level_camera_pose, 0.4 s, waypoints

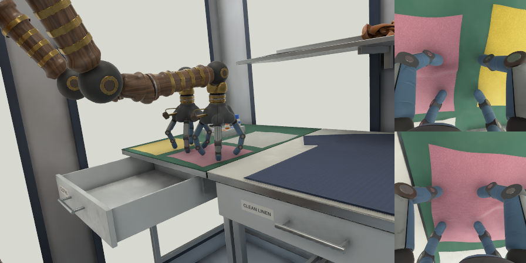R 52 261 1045, -6 100 8, 10 -7 99, 102, tips 0 -62 178, 59 0 178, 0 59 178, -61 0 178. L -61 261 1203, -6 100 7, -99 -7 9, 101, tips 0 62 178, 61 1 178, 0 -59 178, -59 0 178. Base. Camera 1083, -2 17 99, 99 11 0
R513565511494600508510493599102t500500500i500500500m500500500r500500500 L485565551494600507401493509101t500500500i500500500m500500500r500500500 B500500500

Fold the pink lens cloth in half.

R513566511493599508510493599078t500511499i489500499m500489499r513500498 L485566550494599508401493509104t500501500i500500502m500497501r497500501
